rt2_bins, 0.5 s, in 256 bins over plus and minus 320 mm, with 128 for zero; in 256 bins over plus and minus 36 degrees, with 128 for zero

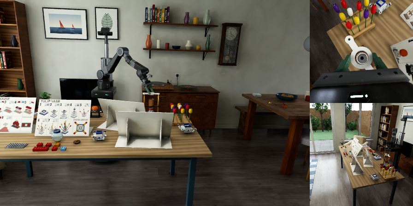R 547 583 269, 24 48 -84, 89 -46 -1, 67. Base. Camera 2601 561 732, -96 3 -27, 2 100 3

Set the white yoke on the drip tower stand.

0 128 128 123 128 128 128 124 128 128 128
